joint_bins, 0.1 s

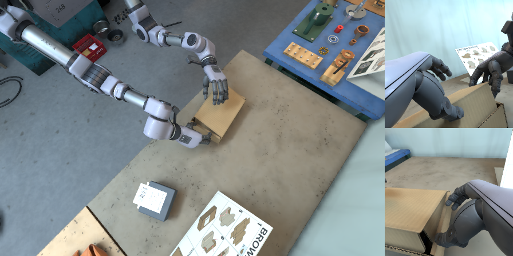R joints 43 -8 57 23 -60 18, 718 -76 87, -1 63 -77, 99 -7 -7, 61, tips 16 8 124, 24 84 125, 5 84 125, -11 40 66, -27 38 59. L joints 28 -8 83 49 -50 -29, 685 42 150, 36 -63 -68, -75 24 -62, 69, tips 15 -5 124, 24 -89 126, 5 -89 125, -15 -89 122, -37 -88 110. Torso joints 445. Base. Camera 866 -289 802, -24 26 -93, 81 58 -5

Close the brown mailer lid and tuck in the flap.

128 128 128 128 128 128 157 127 129 128 128 128 128 128 128 128 128 128 128 128 128 128 130 128 128 127 127 130 175 128 128 128 128 128 128 128 128 128 128 128 128 128 128 128 128 128 128 128
